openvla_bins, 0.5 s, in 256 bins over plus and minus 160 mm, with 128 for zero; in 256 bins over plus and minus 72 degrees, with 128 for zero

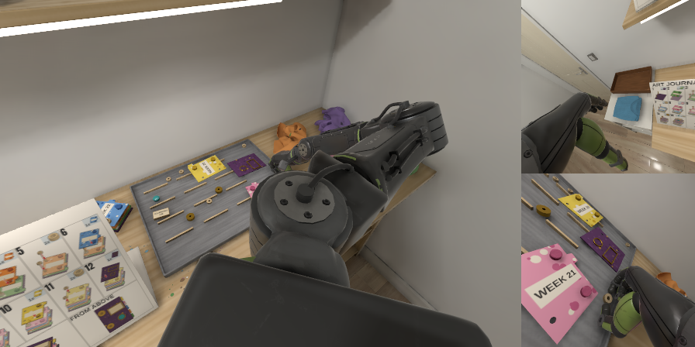R 72 13 867, -1 71 70, -65 -53 54, 10, tips 18 29 107, 18 65 108, 6 44 74, -10 40 66, -22 39 59. L -517 190 -56, 0 71 70, 97 18 -18, 96, tips 15 12 123, 21 -106 124, 4 -106 125, -13 -107 122, -28 -104 102. Base. Head -75 45. Camera 620, 0 -71 -70

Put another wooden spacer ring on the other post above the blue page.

128 128 128 128 128 128 12 128 129 127 128 126 127 128 128 126 128 128 126 128 128 127 128 128 128 128 128 128 255 128 128 128 128 128 128 128 128 128 128 128 128 128 128 128 128 128 128 128 128
